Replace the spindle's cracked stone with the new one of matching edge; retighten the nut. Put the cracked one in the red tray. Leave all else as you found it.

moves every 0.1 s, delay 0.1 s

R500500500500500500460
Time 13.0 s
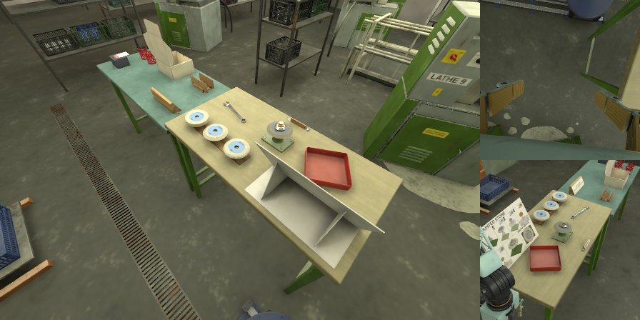C551 R714648299500600500430500572176e638485254

R496499503500501500460
R490499507500503500460
R480498515500507500460
R470497523500511500460
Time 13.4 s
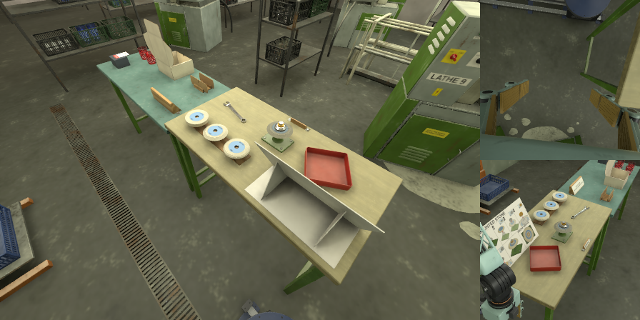C551 R710647302500600500434500575143e635483256

R462495530500514500460
R457495532500515500460
R455494534500515501460
R455494534500515501460
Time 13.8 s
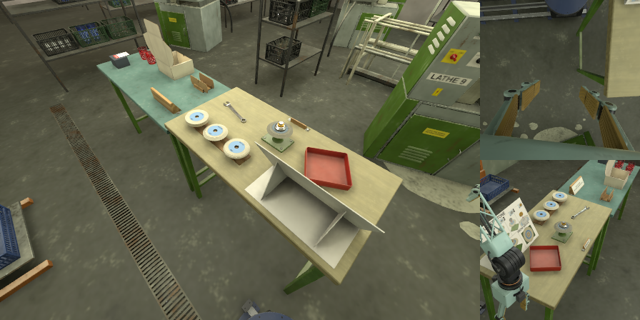C551 R693645315501600500451501587094e625479263

R455495534500516501460
R455495534501516501460
R455495535501516501500
R455495534501515502500
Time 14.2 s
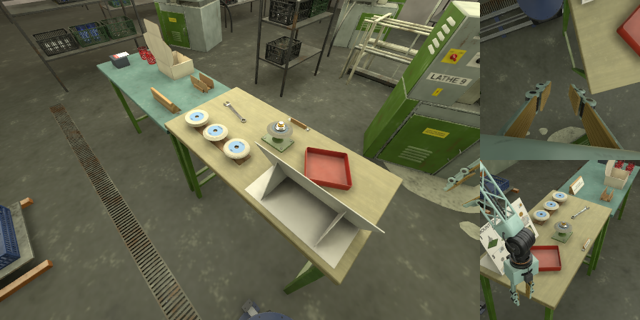C551 R675643329502600499473501596040e613476270

R455495534501515502500
R455494534501516502500
R455494534501516501500
R456495535501516501500
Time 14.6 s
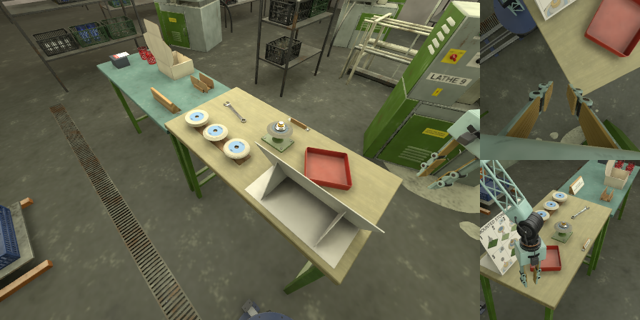C551 R656641343501600499496501600040e602474277

R456495534501516502500
R455495535501516502500
R455495534501515502500
R455495534501515501500
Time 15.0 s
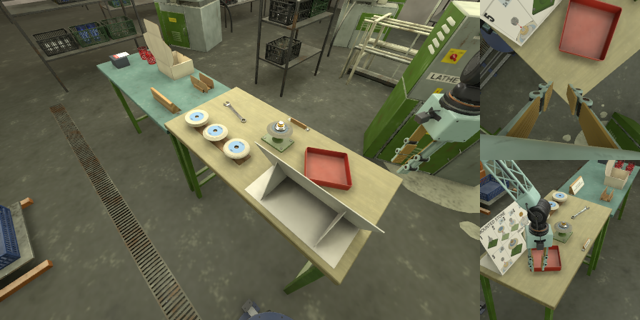C551 R637639357501600499519501598040e592474283

R456496534501515501500
R455495535501516501500
R455495534501516502500
R455495534501516502500
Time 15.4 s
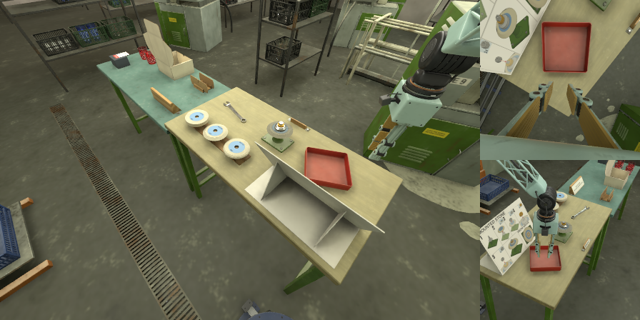C551 R619637371501600499541501591040e582475290

R455495535502516501500
R455495534502515501500
R455495534501515501500
R456496534501516502500
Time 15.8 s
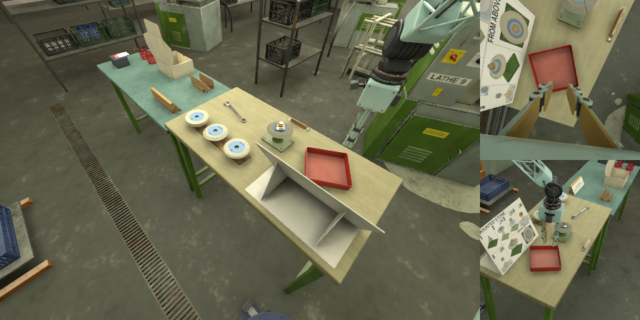C551 R602634384501600499558500581040e574477295

R455495535501516501500
R456494534501515501500
R455495535501515501500
R456496534501516501500
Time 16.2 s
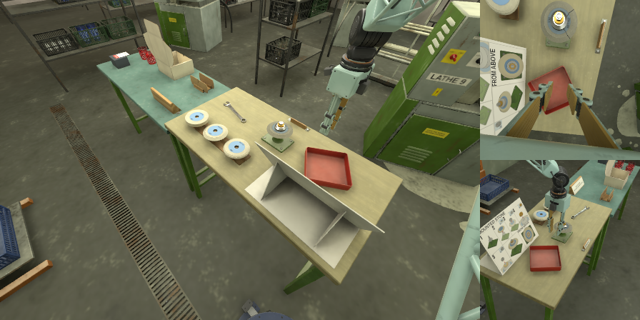C551 R581632400501600499577500564040e562482305

R455495534502516501500
R455496534502516501500
R455496534501515501500
R455495534501515501500
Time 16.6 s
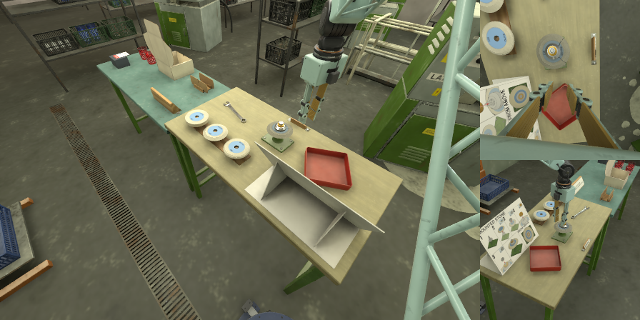C551 R563630414501600499590500544040e552488313

R458496532501515501500
R463497529502513501500
R473506522502510501500
R483517513502506501500
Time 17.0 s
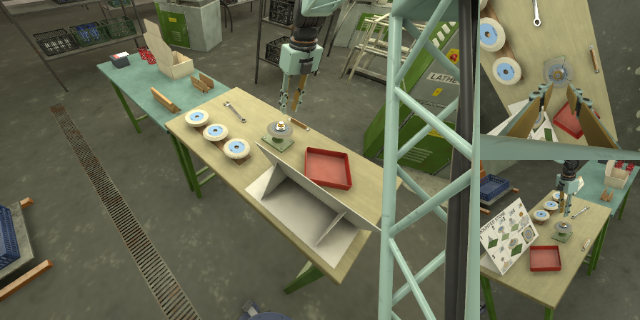C551 R547629426501600499596499526040e544495320

R493523506
R498521502
R500513499501500501500
R501508500
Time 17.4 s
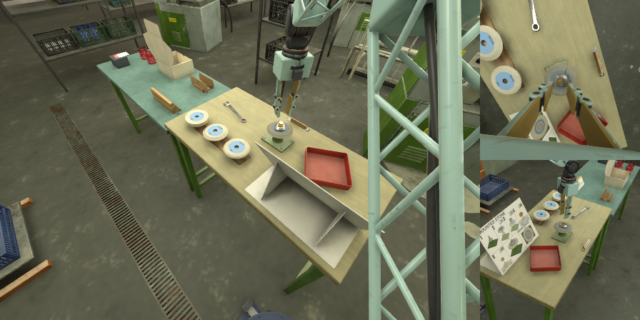C551 R545637428500600500597500524040e543499323

hold
hold
R500501500
R500507500
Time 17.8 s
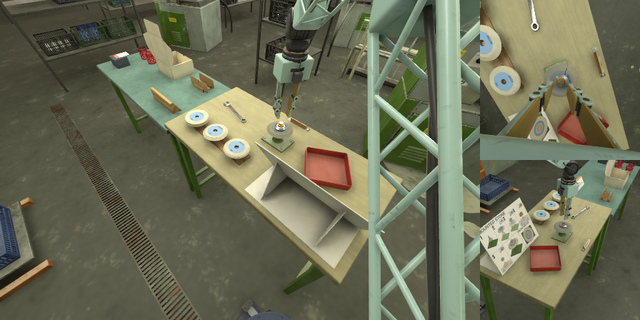C551 R545638428500600500597500524040e543499323

R501515501
R502522501
R502525501
R501522500
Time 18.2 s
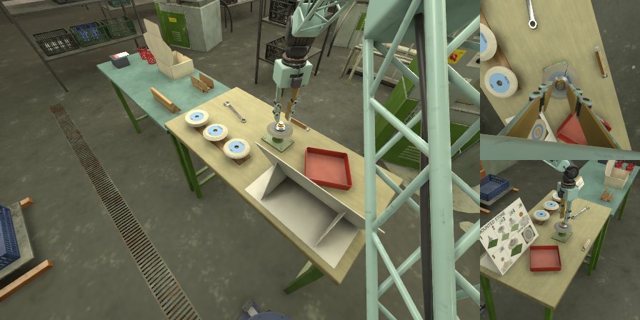C551 R546646428500600500597500524040e544502326

R500517500
R500508500
hold
hold
